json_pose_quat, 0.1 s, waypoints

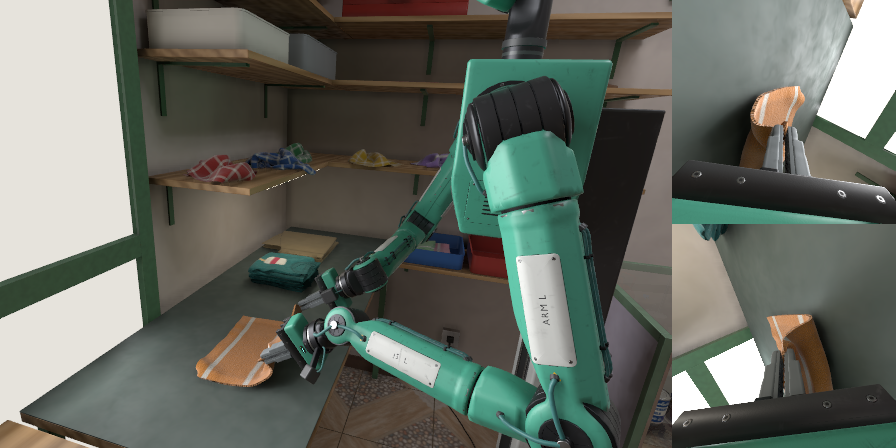R 485 -23 887, 83 7 -55, -56 7 -83, 4. L 471 210 883, 83 -3 -56, 56 11 82, 4. Base. Camera 145 830 1387, 28 -92 -28, -95 -31 5
{"right": {"position": [0.485, -0.023, 0.887], "rotation": [0.366, -0.612, 0.633, -0.300], "gripper": 0.004}, "left": {"position": [0.471, 0.210, 0.883], "rotation": [0.359, 0.593, 0.654, 0.303], "gripper": 0.004}, "base": [0.000, 0.000, 0.000]}

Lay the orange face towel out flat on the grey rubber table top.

{"right": {"position": [0.454, -0.023, 0.857], "rotation": [0.360, -0.615, 0.635, -0.299]}, "left": {"position": [0.440, 0.211, 0.863], "rotation": [0.355, 0.595, 0.655, 0.302]}}
